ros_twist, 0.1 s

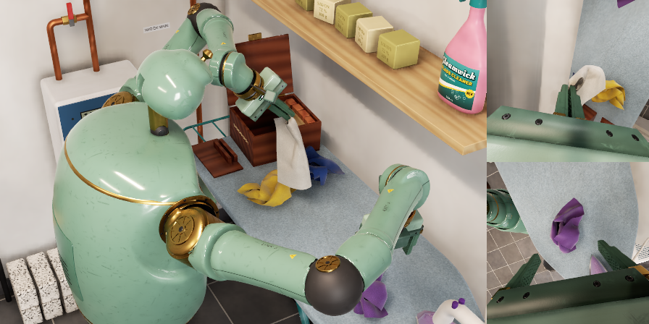R 452 -319 1029, 1 20 -98, 100 -9 -1, 110. L 424 56 1167, 71 -3 -71, -71 3 -71, 2. Base. Camera -233 -1173 2016, 33 75 -58, 91 -41 -1

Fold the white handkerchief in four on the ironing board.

right_twist: {linear: {x: 0.000, y: 0.000, z: 0.000}, angular: {x: 0.00, y: 0.00, z: 0.00}}
right_gripper: {position: 0.110}
left_twist: {linear: {x: 0.003, y: 0.060, z: 0.027}, angular: {x: -0.04, y: -0.07, z: -0.13}}
left_gripper: {position: 0.003}
cmd_vel: {linear: {x: 0.000, y: 0.000}, angular: {z: 0.00}}
